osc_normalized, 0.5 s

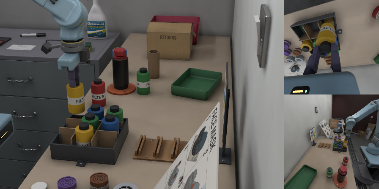R 472 86 179, 0 0 -100, 0 100 0, 26. Camera 864 -1003 643, -16 90 -41, 99 17 -1

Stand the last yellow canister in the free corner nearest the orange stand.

[-0.001, 0.009, -0.188, 0.000, 0.000, 0.000, 1.00]
